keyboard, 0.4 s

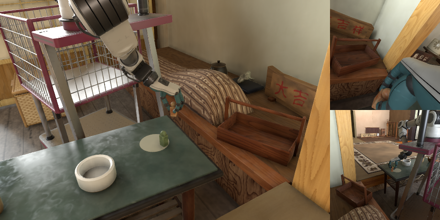R 10 453 848, 15 99 5, 96 -14 -26, 19, tips 15 26 125, 21 59 126, 4 60 126, -12 53 122. Camera 1002, -3 48 88, 100 6 0

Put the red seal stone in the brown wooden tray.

> d84 f23 w42 e4 x15
